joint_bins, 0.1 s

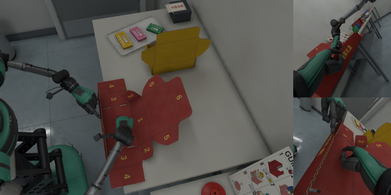R joints 55 36 -58 92 79 -60 -37, 508 -42 787, 1 5 -100, 24 97 5, 0, tips 33 78 94, 29 111 121, 5 40 64, -10 38 59, -22 37 55. L joints -2 50 -19 127 72 -32 -35, 405 86 813, 28 -40 -87, -48 73 -49, 0, tips 32 -78 94, 26 -112 121, 6 -40 64, -10 -37 58, -22 -38 55. Torso joints 219. Base. Camera 450 -546 1842, 18 51 -84, 94 -33 0

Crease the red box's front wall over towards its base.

128 128 128 128 128 128 128 0 128 128 128 128 128 128 128 128 128 128 128 128 128 128 128 114 120 135 123 169 131 76 0 128 128 128 128 128 128 128 128 128 128 128 128 128 128 128 128 128 128 128
